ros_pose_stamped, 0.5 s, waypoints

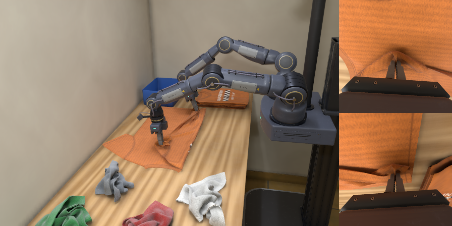R 560 -223 33, -35 0 -94, -2 -100 0, 4. L 658 227 38, -9 0 -100, -1 -100 0, 4. Base. Camera 229 1500 809, 26 -87 -41, -96 -26 -5
right_pose: {position: {x: 0.5599, y: -0.2234, z: 0.0328}, orientation: {x: -0.984, y: 0.008, z: 0.179, w: 0.001}}
right_gripper: {position: 0.0036}
left_pose: {position: {x: 0.6582, y: 0.2268, z: 0.0381}, orientation: {x: -0.999, y: 0.006, z: 0.043, w: 0.000}}
left_gripper: {position: 0.0042}
base: {forward: 0.0000, left: 0.0000, turn_left: 0.000}

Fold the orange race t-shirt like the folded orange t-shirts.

right_pose: {position: {x: 0.5415, y: -0.2235, z: 0.0559}, orientation: {x: -0.978, y: 0.008, z: 0.210, w: 0.000}}
right_gripper: {position: 0.0000}
left_pose: {position: {x: 0.6281, y: 0.2275, z: 0.0915}, orientation: {x: -0.997, y: 0.006, z: 0.082, w: -0.001}}
left_gripper: {position: 0.0000}
base: {forward: -0.0001, left: 0.0000, turn_left: 0.000}
